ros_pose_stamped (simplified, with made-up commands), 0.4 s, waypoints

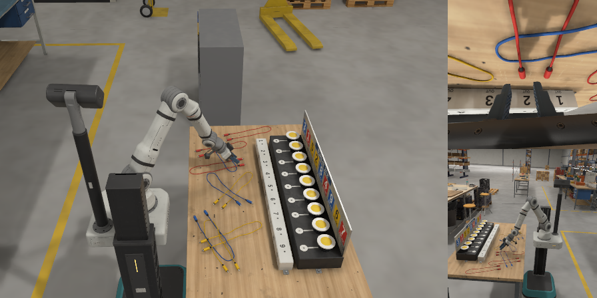R 383 -476 58, 18 -63 -76, 96 28 0, 32. Base. Camera -1344 -326 1480, 79 -4 -62, -4 -100 1
pose: {position: {x: 0.3829, y: -0.4758, z: 0.0583}, orientation: {x: 0.563, y: 0.749, z: -0.211, w: 0.279}}
gripper: {position: 0.0322}
base: {forward: 0.0000, left: 0.0000, turn_left: 0.000}

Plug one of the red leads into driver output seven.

pose: {position: {x: 0.3909, y: -0.5050, z: 0.0153}, orientation: {x: 0.560, y: 0.750, z: -0.210, w: 0.284}}
